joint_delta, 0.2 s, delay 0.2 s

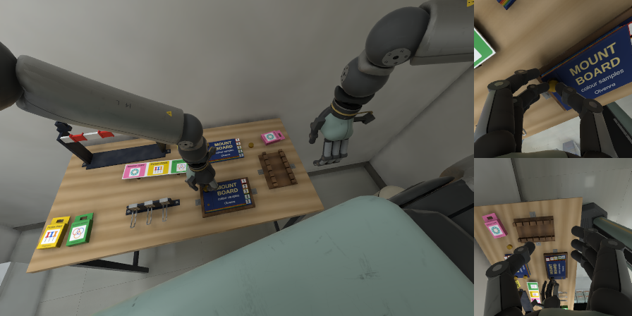R joints -3 117 6 140 -70 19 -24, 332 -377 229, 0 0 -100, -98 18 0, 60, tips 0 -39 145, 23 38 146, 0 38 146, -23 38 146. L joints 111 -5 -132 103 -44 11 -123, 432 -31 55, 0 0 -100, -75 -66 0, 8, tips 0 13 145, 23 -29 147, 0 -13 145, -23 -29 147. Torso joints 760. Base. Head -22 55. Camera 118 -29 656, 53 -21 -82, -37 -93 0

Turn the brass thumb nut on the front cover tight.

R497503503498501503500501t500500500i500500500m500500500r500501500 L523469455500559513092499t500501500i500500500m500501500r500500500 T499 B500500500
